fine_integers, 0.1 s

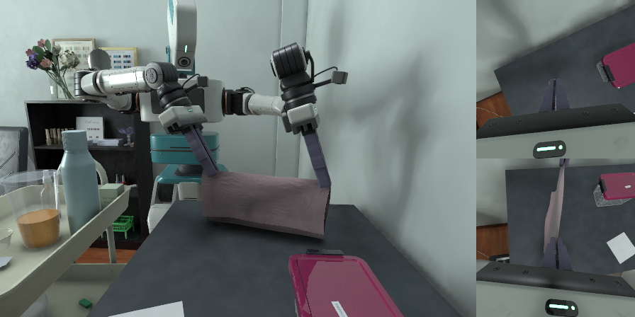R 530 187 904, 14 48 -87, 96 -27 0, 4. L 596 438 905, 8 32 -94, 96 -28 -1, 4. Camera 1139 282 1072, -97 -5 -22, -5 100 1
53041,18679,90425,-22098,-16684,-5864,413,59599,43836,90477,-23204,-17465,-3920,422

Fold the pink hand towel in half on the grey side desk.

53200,18660,92345,-22080,-16688,-5853,0,59718,43810,92377,-23176,-17459,-3965,0
